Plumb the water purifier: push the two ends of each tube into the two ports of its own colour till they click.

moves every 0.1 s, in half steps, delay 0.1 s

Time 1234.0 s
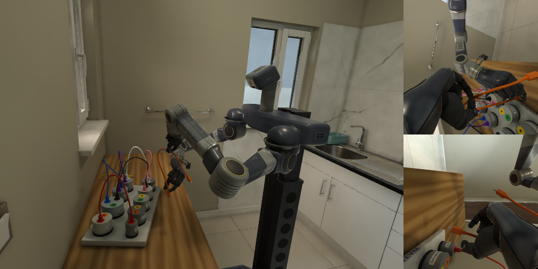C515 R470627481450565443565484426016t515526624i515570625m507544574r490540566l479539559e507608598 L471583480458589515466500406000t518462608i519448609m507455562r490456556l478458551e525569396

Rt500504500i500495500
Rt500504500i500495500
Rt499504500i500495500
Rt499504500i500495500
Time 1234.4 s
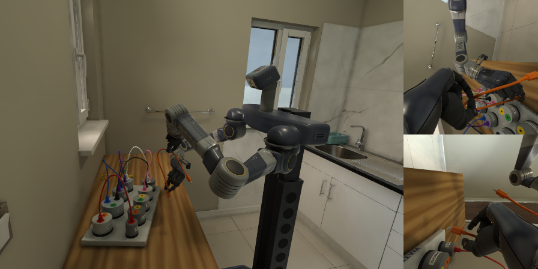C515 R470627481450565443565484426008t516531624i515564625m507544574r490540566l479539559e507608598 L471583480458589515466500406000t518462608i519448609m507455562r490456556l478458551e525569396

Rt499504500i500495500
Rt500505500i501495500
Rt500505500i500495500
Rt500505500i500495500
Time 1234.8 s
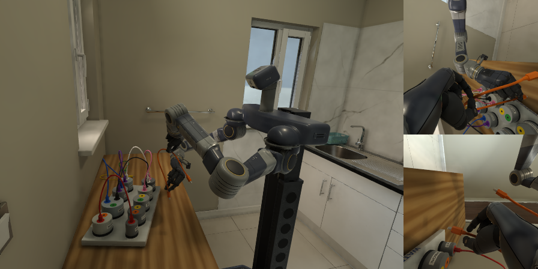C515 R470627481450565443565484426000t515536625i516558626m507544574r490540566l479539559e507608598 L471583480458589515466500406000t518462608i519448609m507455562r490456556l478458551e525569396

Rt500505500i500495500
Rt500506499i501494499
Rt500508499i501493499
Rt500509499i501493498
